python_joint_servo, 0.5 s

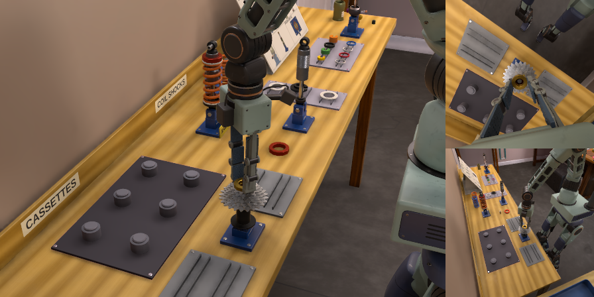R joints -37 27 -36 129 30 32 110, 397 37 146, 1 0 -100, -74 67 0, 38. Torso joints 430. Base. Camera 68 949 806, 32 -79 -53, -93 -38 0
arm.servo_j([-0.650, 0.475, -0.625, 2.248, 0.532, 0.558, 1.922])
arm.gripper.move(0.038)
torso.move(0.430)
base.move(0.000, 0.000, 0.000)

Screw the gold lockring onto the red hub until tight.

arm.servo_j([-0.656, 0.475, -0.633, 2.251, 0.540, 0.556, 1.946])
arm.gripper.move(0.053)
